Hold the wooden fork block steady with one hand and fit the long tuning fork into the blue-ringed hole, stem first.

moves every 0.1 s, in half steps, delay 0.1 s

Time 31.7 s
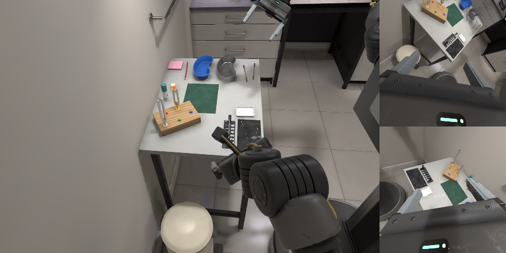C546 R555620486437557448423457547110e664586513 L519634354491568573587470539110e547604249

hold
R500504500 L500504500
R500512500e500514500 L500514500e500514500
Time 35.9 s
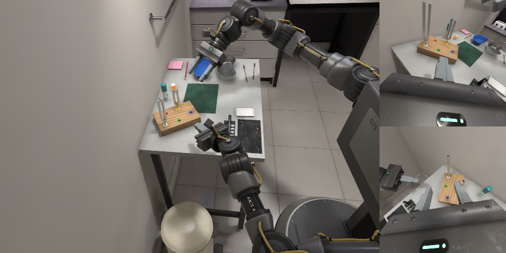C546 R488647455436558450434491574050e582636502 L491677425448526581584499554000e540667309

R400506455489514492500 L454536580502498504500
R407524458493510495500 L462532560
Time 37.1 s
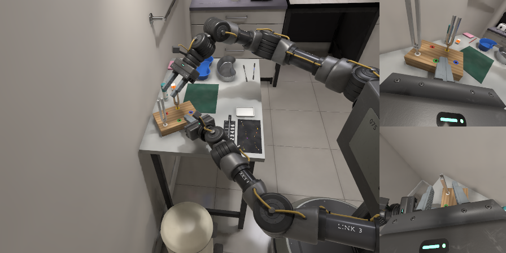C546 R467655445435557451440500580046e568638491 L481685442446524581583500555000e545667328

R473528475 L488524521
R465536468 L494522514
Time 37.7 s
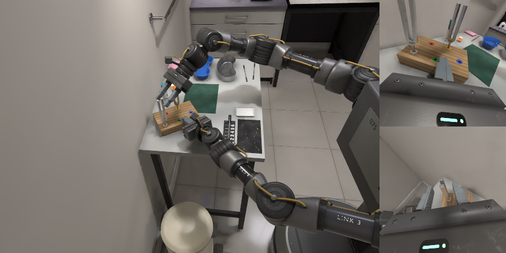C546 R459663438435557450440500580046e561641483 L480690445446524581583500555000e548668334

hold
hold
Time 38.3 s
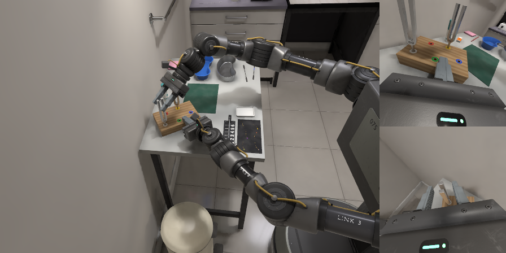C546 R457665437435557451440500580035e560642482 L480690445446524581583500555000e548669334

R500500500500500500472
hold
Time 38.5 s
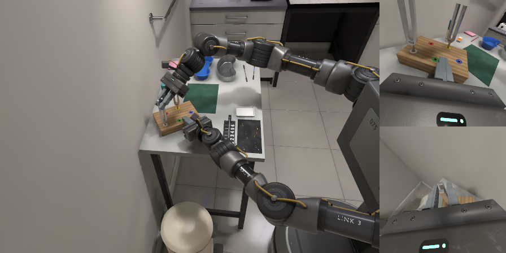C546 R457665437435557451440500580010e560642482 L480690445446524581583500555000e548669334

hold
hold
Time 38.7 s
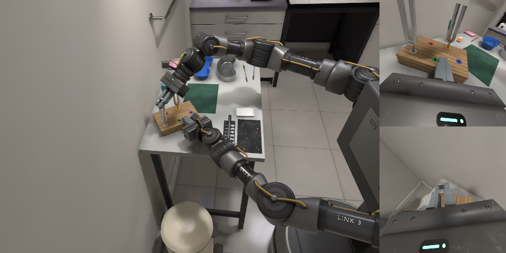C546 R457665437434557451440500580009e560642482 L480690445446524581583500555000e548669334

hold
R499492498
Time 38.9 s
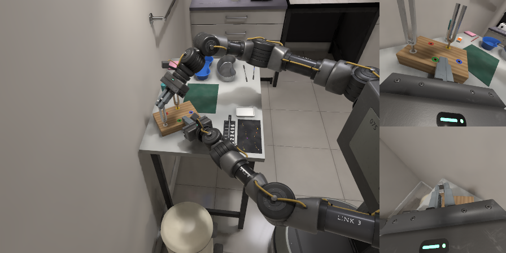C546 R457665437434557451440500580009e560642482 L480690445446524581583500555000e548669334

R499484498
R499472498
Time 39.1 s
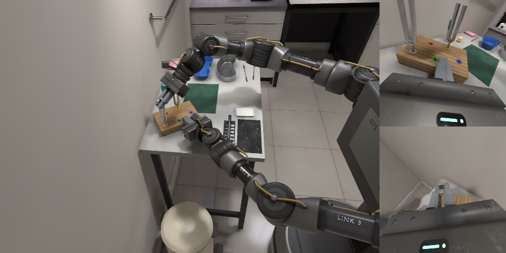C546 R457664437435557451440500580009e560641482 L480690445446524581583500555000e548669334

R500464500
R500458500
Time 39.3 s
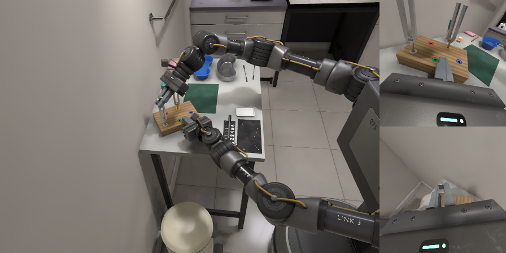C546 R457661437435558451440500580009e560639481 L480690445446524581583500555000e548669334

R500458500
R504460505
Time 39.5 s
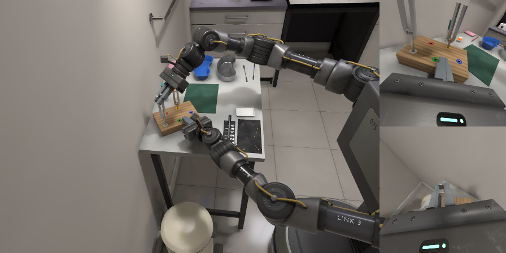C546 R457657437435557451440500580009e559636481 L480690445446524581583500555000e548669334

R517468512
R545480529
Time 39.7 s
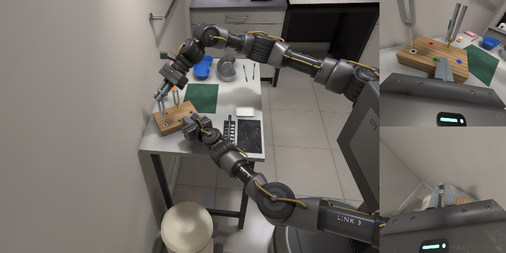C546 R457653437435557451440500580009e560634481 L480690445446524581583500555000e548669334

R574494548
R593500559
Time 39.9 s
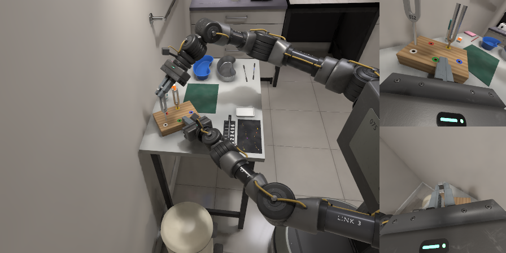C546 R462652440434557451440500580009e565636488 L479690445446524581583500555000e548669334

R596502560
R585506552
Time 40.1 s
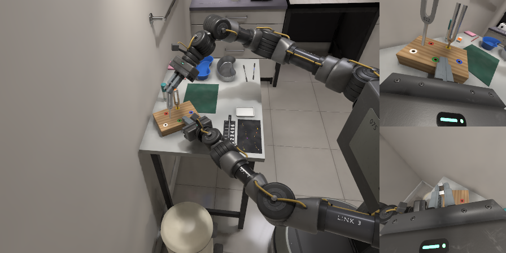C546 R472652446434557451440500580009e573638496 L480690446446524581583500555000e548669334

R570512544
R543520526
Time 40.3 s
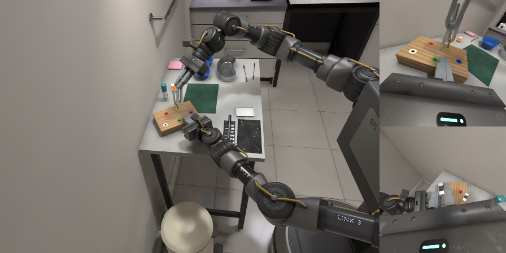C546 R480652451434557451440500580009e579640501 L480690445446524581583500555000e548669334

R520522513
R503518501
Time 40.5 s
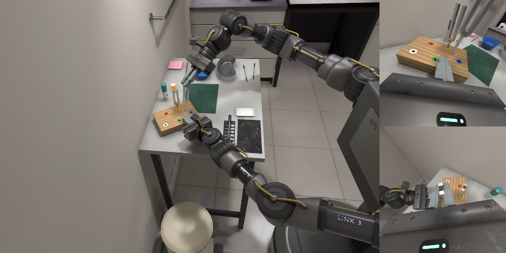C546 R484654454434557451440500580009e582641503 L480690445446524581583500555000e548669334

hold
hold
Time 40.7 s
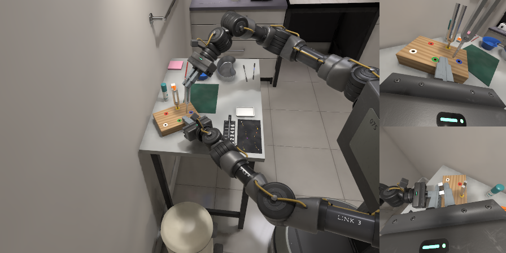C546 R484656454435557451440500580009e582642503 L479690445446524581583500555000e548669334

hold
hold
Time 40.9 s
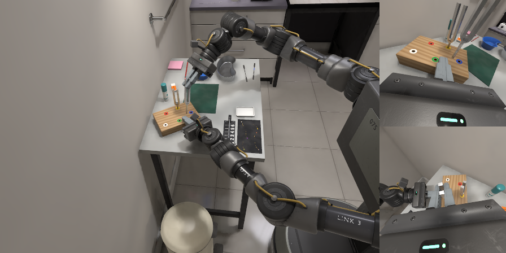C546 R484656454435557451440500580009e582642503 L480690445446524581583500555000e548669334

hold
hold
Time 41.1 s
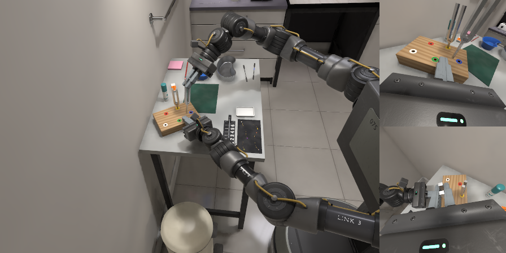C546 R484656454435557451440500580009e582642503 L480690445446524581583500555000e548669334

hold
R500502500505500493500
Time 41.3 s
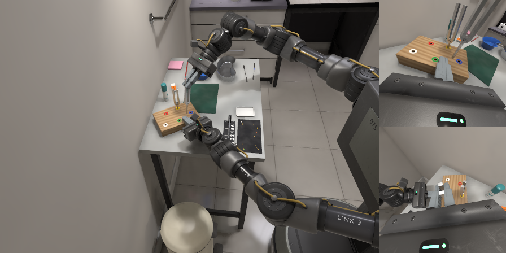C546 R484656454435557451440500580009e582642503 L480690445446524581583500555000e548669334

R501504502512500488500
R501504502515500484500
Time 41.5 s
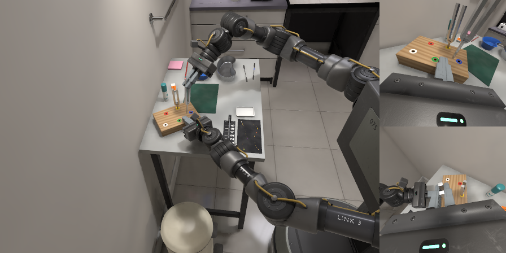C546 R484656454436560452440500580009e580640502 L480690446446524581583500555000e548669334

R501506502515500484500e480454481
R501504502510500489500
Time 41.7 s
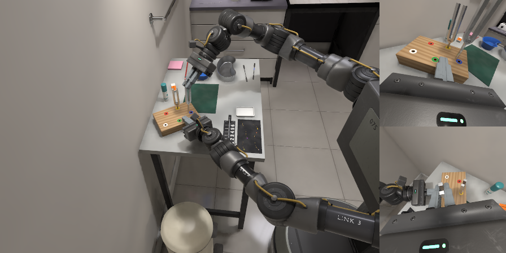C546 R484656454439565455440499580009e578636500 L480690445446524581583500555000e548669334

hold
hold
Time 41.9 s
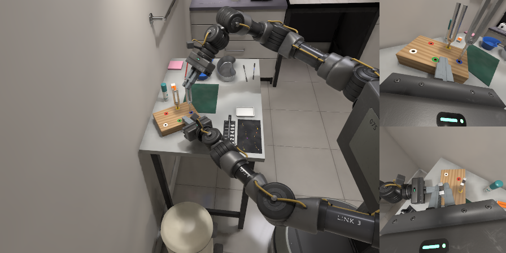C546 R484657454442569457440499580009e577634499 L480690445446524581583500555000e548669334

hold
hold
